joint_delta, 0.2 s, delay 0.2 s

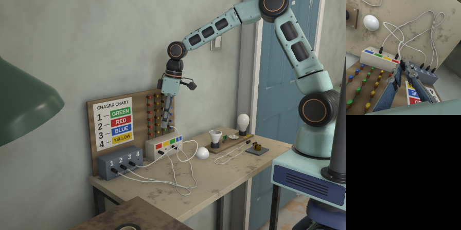R joints 4 26 33 98 -14 50 -6, 526 213 183, 14 12 -98, -64 77 0, 12. Torso joints 336. Base. Camera -283 953 523, 69 -67 -27, -70 -72 -1

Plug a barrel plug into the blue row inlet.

R492502385608473370727488 B500500500
